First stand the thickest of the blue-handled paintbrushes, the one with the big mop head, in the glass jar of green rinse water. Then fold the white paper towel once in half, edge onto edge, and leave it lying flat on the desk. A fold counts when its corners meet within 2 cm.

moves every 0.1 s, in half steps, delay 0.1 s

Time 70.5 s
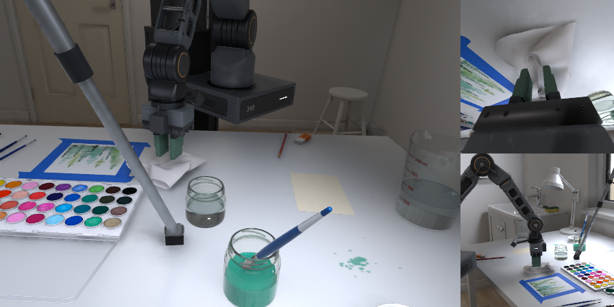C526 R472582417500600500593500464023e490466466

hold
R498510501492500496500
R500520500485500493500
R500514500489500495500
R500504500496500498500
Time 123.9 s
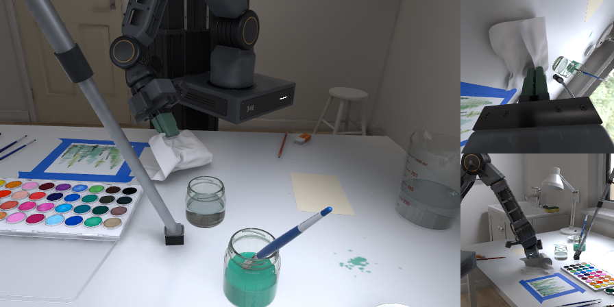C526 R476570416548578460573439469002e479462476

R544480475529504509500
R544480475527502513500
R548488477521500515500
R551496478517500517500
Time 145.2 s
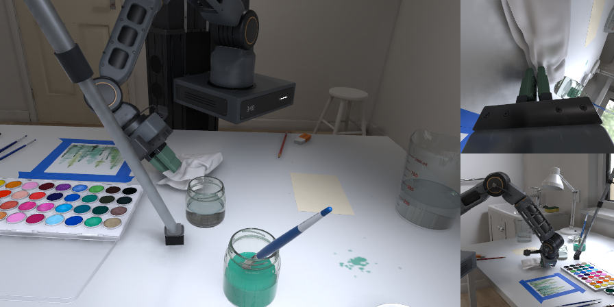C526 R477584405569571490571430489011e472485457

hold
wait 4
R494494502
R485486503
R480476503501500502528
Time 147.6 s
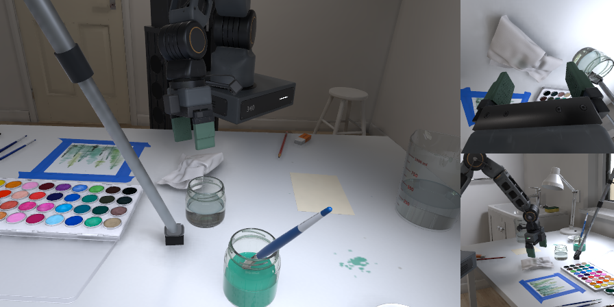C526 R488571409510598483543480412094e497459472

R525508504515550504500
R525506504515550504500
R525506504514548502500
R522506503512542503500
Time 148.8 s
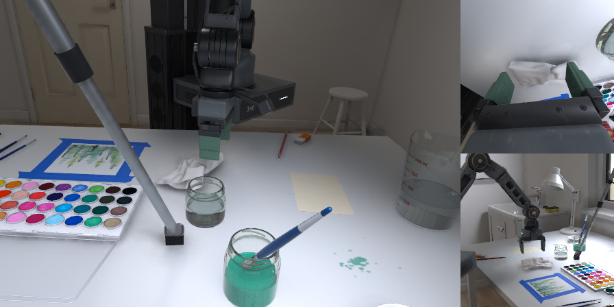C526 R497573410500600500481500402094e503462468

R495502496496480498500
R491502491492468496500
R489502488491458494500
R488502487491452494495
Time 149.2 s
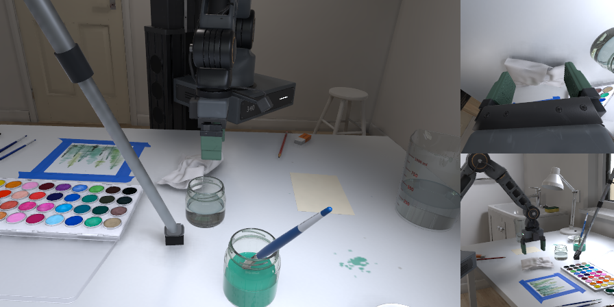C526 R496573409504600495504495400089e501462468

R488502487490450493500
R488502487490450493495
R488502487488450494500
R488502487488450494495
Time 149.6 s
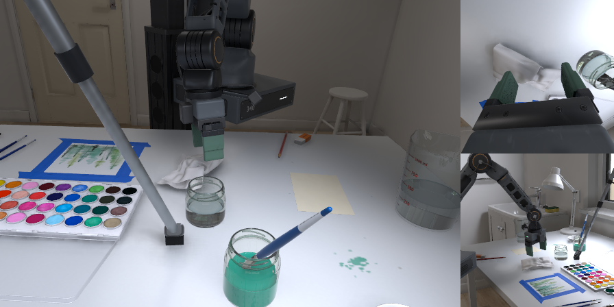C526 R493574406511599491535488407079e499463468

R489502488490448493500
R489502488491448494495
R488502487489450495500
R486502488488450494495
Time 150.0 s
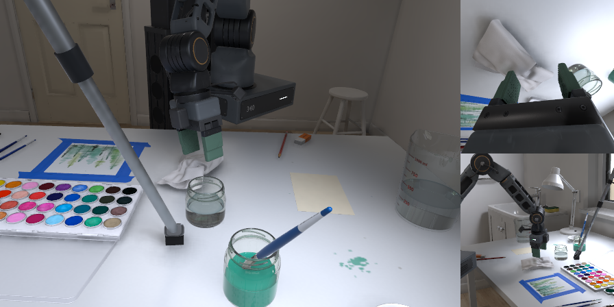C526 R490574403520597488570477432069e494465465

R488502487490450493500
R489502488491454494495
R490502490491460494500
R491508491492466496495
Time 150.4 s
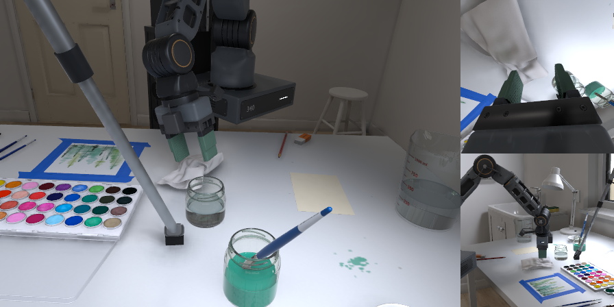C526 R488575400529595490587469462059e491468463

R491514491495474496500
R491530494497486500495
R491542494
R493540498500500500495
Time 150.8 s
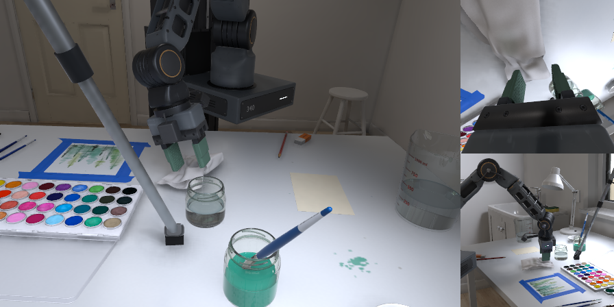C526 R486581399531595491591467474049e489473459

R494530499
R497522500500500500495
R499518498
R500512500500500500495
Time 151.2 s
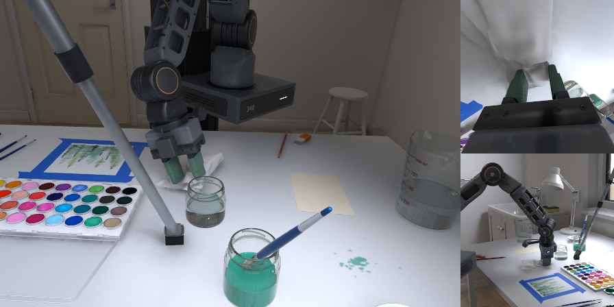C526 R485586399532594491591467474039e487476457

R498508501
R496508501500500500495
R493506500
R490506500500500500495
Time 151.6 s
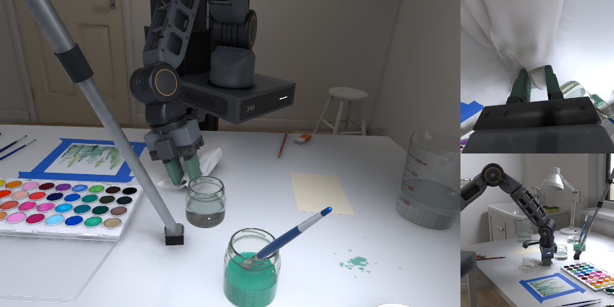C526 R484586399531595491591468474028e487477457

R488506501
R488504501500500500495
R490504500
R494502499500500500495
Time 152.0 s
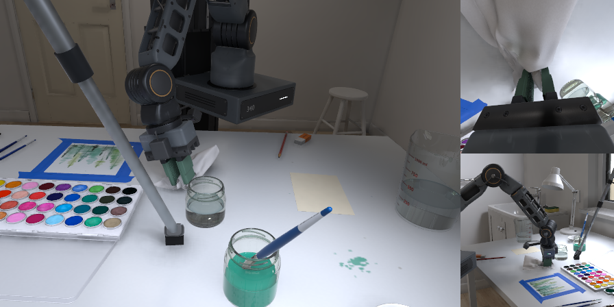C526 R482587399531595491591468474017e486477457

hold
hold
hold
R500502500505500514500
R503504500507500527500
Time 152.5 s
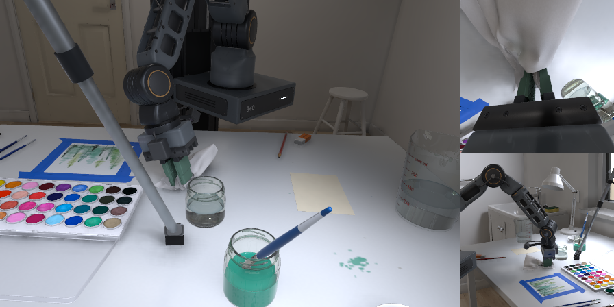C526 R481587399527596493592472473012e486477456

R504506499509500533500
R500506500509502533500
R500504500508500531500
R500504500507500527506
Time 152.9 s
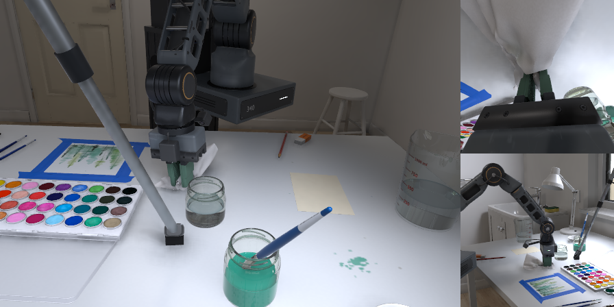C526 R481588399506600499596494472012e491476455

R497504500503500515500
R496502501501500504512
R492502503
R494502502499500498507
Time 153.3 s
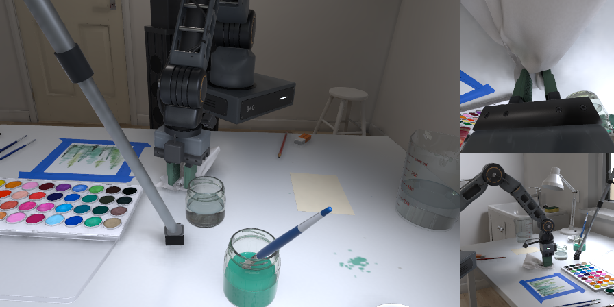C526 R481588399497600501596504472024e495477455

R492502503
R492502503500500497506
R494502502
R494502502
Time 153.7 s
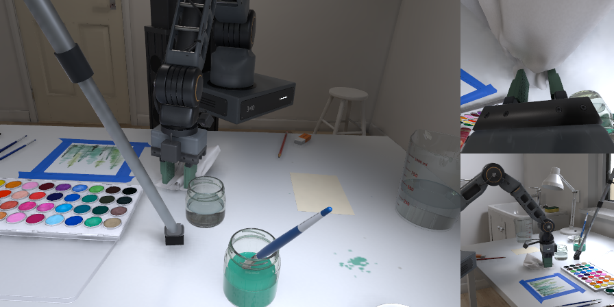C526 R479588399498600501596502472036e493476455

hold
hold
hold
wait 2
R498502501498500497500
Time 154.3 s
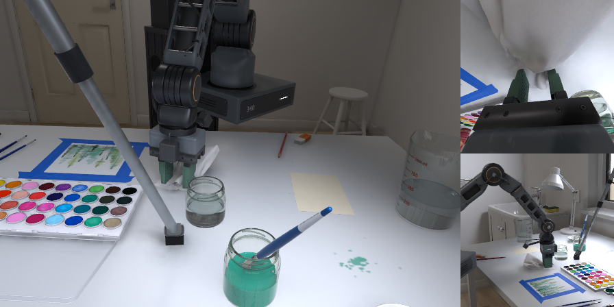C526 R479588400498600501596502472036e493476455

R500504500497500492509
R502504499
R506502498500500497518
R510502497
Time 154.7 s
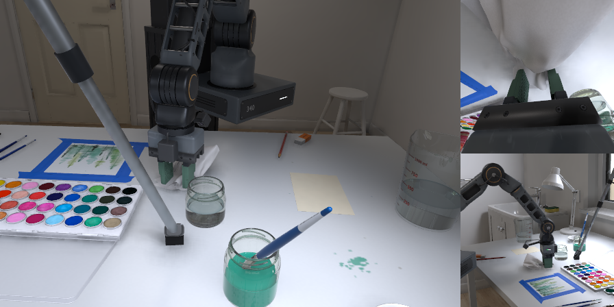C526 R479588399501600500596499472037e492476455

R510502497500500500521
R510502497
R510504497500500500512
R510502497
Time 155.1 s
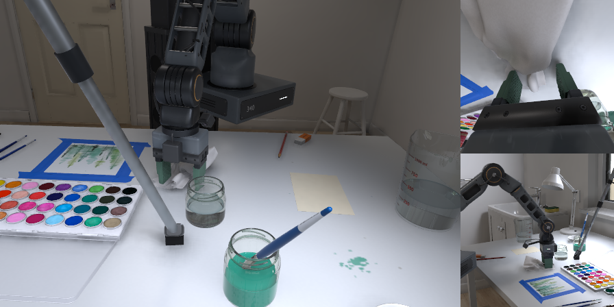C526 R482588399501600500596499472071e494477455

R510502497500500500510
R512502496
R510502497499500498510
R510502497
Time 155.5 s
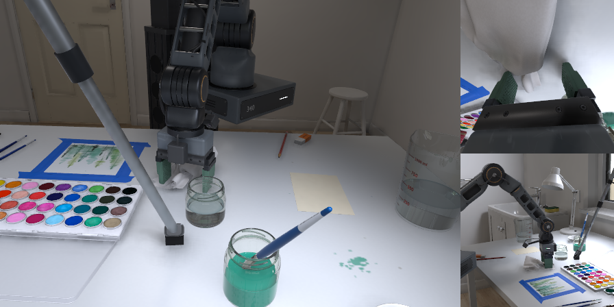C526 R484588398500600500596500472085e495477455

R510502497
hold
hold
hold
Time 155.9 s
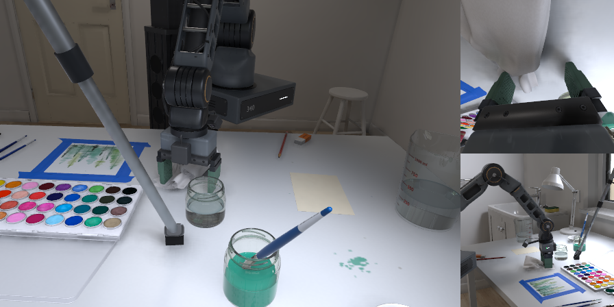C526 R485588398500600500596500472090e496477454

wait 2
R503484500
R503466500500500500495
R501454502501500502500
R500452503502500503500
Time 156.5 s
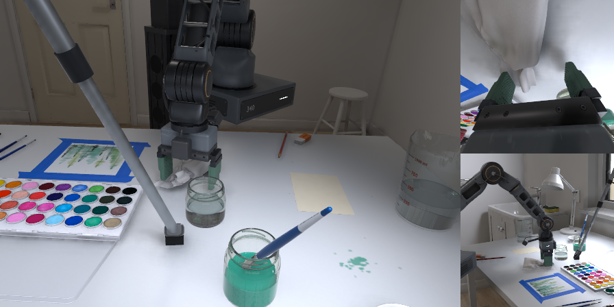C526 R485585398500600500596500472090e496474456

R497452510503500508500
R497454517503500515500
R499462516503500515495
R498474511504500512500
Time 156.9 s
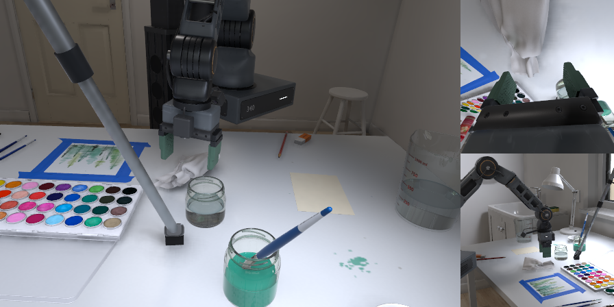C526 R485574400494600502596506472085e498468461

R499486506502500506495
hold
R500500500500500500495
hold
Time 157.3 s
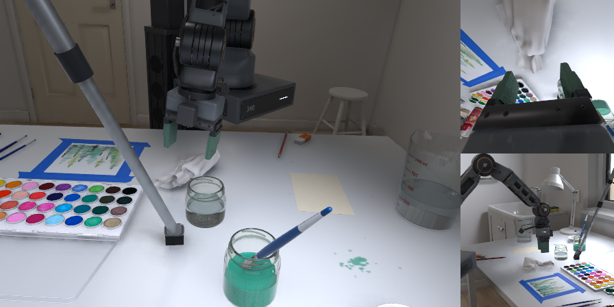C526 R485570401489599503595512472075e500466463

R500500500500502500495
hold
R500500500500500500495
hold
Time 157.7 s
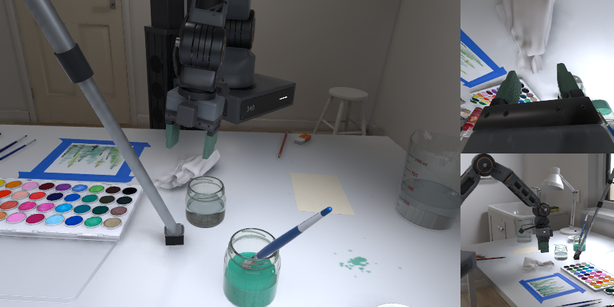C526 R485570401489599503595512471061e500466463

R500500500500500500495
hold
R500500500500500500495
hold
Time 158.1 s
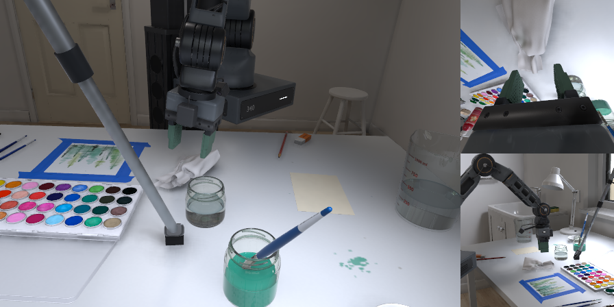C526 R485570401489599503595512472055e500466463

R500500500500500500495
hold
R500500500500500500495
hold
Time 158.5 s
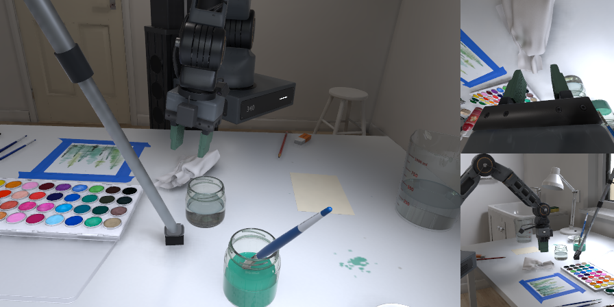C526 R485570401489599503595512472045e500466463

R500500500500500500495
hold
R500500500500500500495
hold
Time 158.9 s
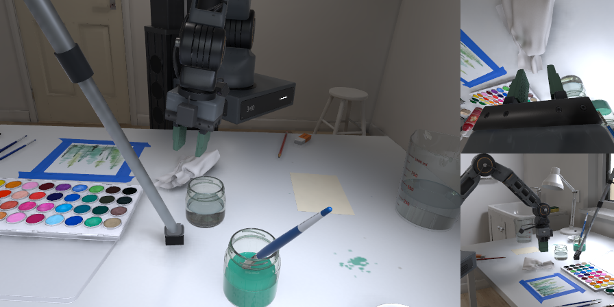C526 R485571401489599503595512472035e500466463

R500500500500500500495
hold
R500500500500500500495
hold
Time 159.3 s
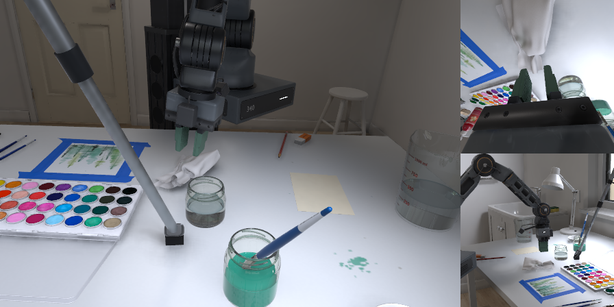C526 R485571401489599503595512472021e500466463

R500500500500500500495
hold
R500500500500500500495
hold
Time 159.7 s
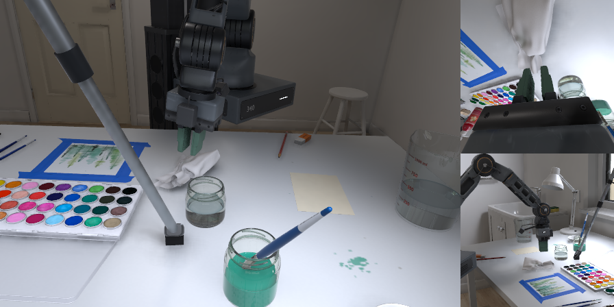C526 R485571401489599503595512472011e500466463

hold
R486508498498500494500
R470522492497500485500
R459532491495500479500
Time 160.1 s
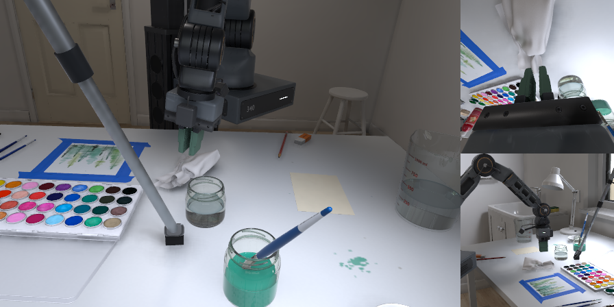C526 R484571401490599503595510472011e499467463

R456538490493500478503
R467540492495500484500
R482542496
R494538499499500498500
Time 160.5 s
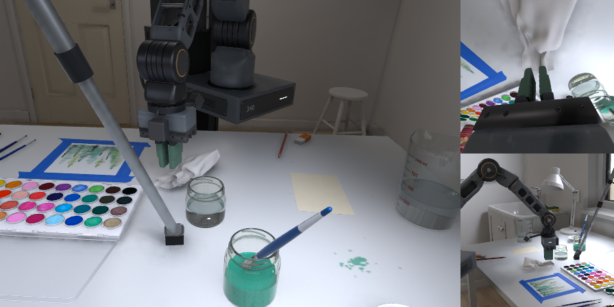C526 R475579399505600499596495471011e490472459

R498532501499500498503
R498528501500500500496
R498522501
R500514500
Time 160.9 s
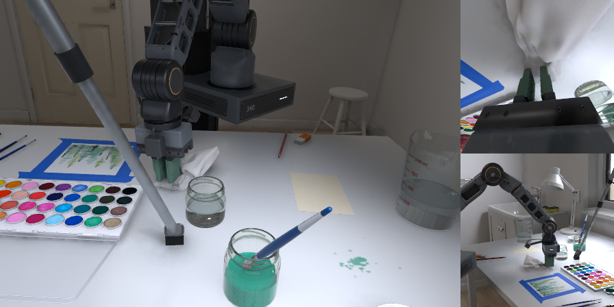C526 R474587399506600499596494472009e489477456

R500506500500500500506
R504504499
R509504499501500502515
R510504497
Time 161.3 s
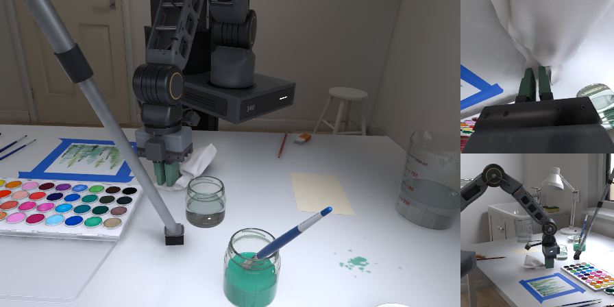C526 R474588399506600499596494472009e489477455

R510504497500500503524
R512504499
R513504498501500502533
R513504498
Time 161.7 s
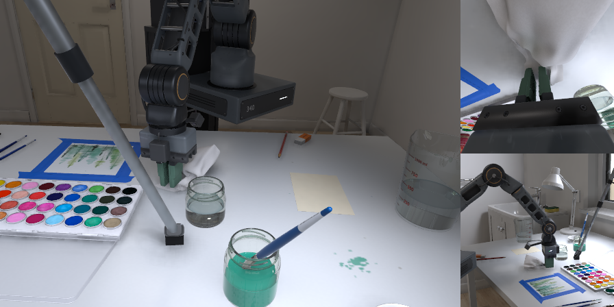C526 R476588399504600499596496471009e491477455

R513504498501500502540
R510504497501500502534
R510504497501500502534
R512504499
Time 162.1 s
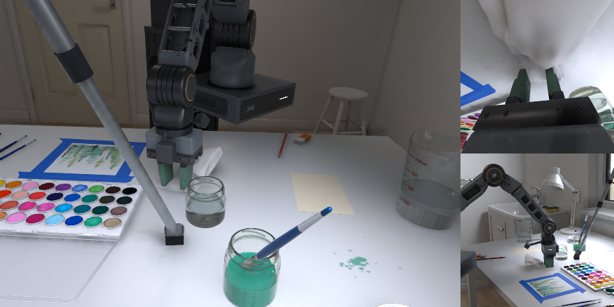C526 R479588398502600499596498472035e492477455

R510504500500500500525
R509504499
R510504497502500499516
R510504497
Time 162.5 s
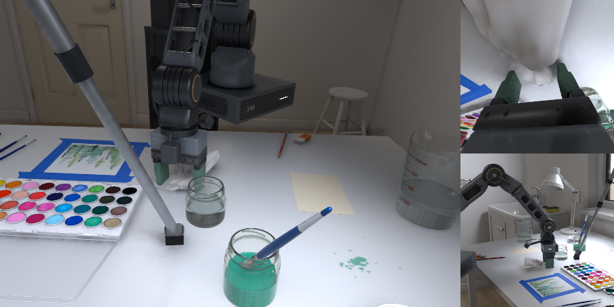C526 R481588397501600499596498471069e493477454

R512504499500500500510
R512504499
R512504499500500500507
R510504497
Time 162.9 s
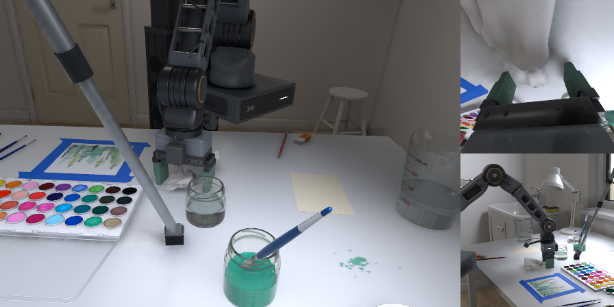C526 R483588397501600500596499471087e494477454

R509504499
R507504500
hold
hold
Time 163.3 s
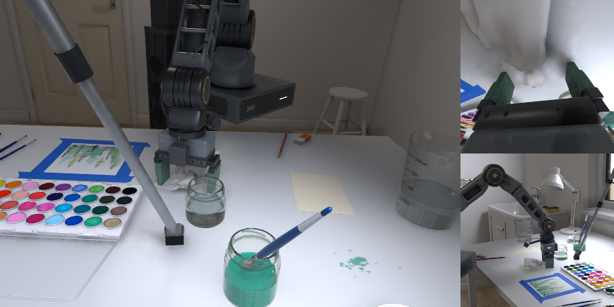C526 R484588396500600500596500471094e495478454

hold
hold
R503482500
R503460500502500499495
R502446499500502500500
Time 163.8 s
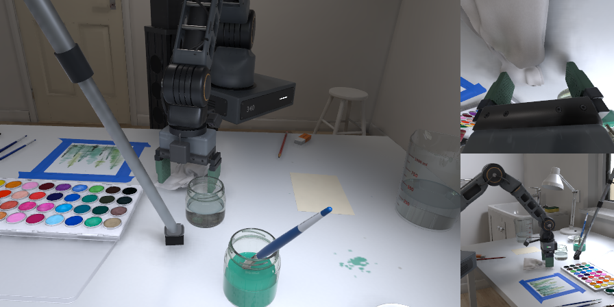C526 R485585396500600500596500471094e496477454

R503450500500506500500
R504468502500520500500
R504486505500534500495
R504494505500546500500
